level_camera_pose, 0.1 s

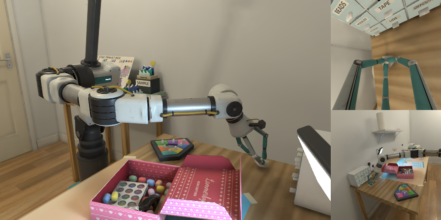R 346 422 780, 57 81 13, -79 58 -19, 8, tips 0 -9 199, 10 5 199, -10 5 200. Camera 462, 0 29 96, 100 1 0
R587605445557581513421558481008t500500500i500500500m500500500

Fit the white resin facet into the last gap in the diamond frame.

R580599448557582504418558493000t500504499i493497498m508496497
